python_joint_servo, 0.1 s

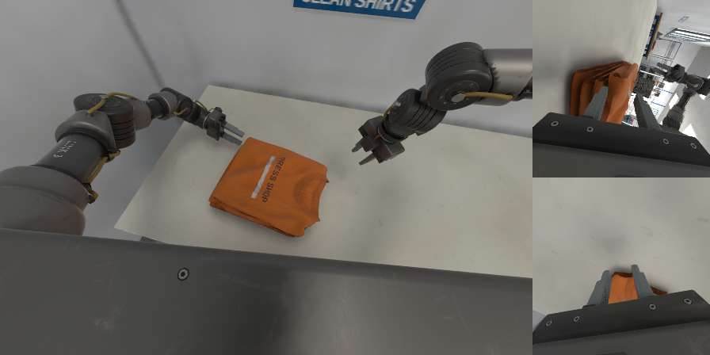R joints 103 43 -109 120 -68 -6 49, 493 -255 172, 18 10 -98, -87 -45 -21, 36. L joints 73 25 -108 45 -30 76 -58, 594 151 98, -27 -91 -31, -9 -30 95, 47. Torso joints 763. Base. Head 5 60. Camera 117 6 642, 50 4 -87, 9 -100 0
right.servo_j([1.797, 0.748, -1.905, 2.100, -1.193, -0.100, 0.847])
right.gripper.move(0.036)
left.servo_j([1.278, 0.436, -1.889, 0.782, -0.530, 1.330, -1.006])
left.gripper.move(0.047)
torso.move(0.763)
base.move(0.000, 0.000, 0.000)
head.move(0.088, 1.046)

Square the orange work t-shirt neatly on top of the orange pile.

left.servo_j([1.275, 0.427, -1.883, 0.779, -0.528, 1.322, -1.002])
head.move(0.087, 1.046)
